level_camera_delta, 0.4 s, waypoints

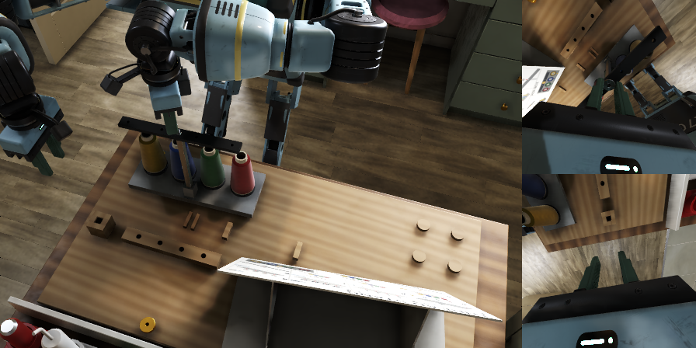R -393 733 554, 0 100 0, -27 0 -96, 33. L -168 688 611, -2 100 0, -24 -1 97, 20. Base. Camera 966, 0 81 58, 100 0 0

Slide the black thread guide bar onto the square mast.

R500500500500500500500 L510513504500500500480 B500500500
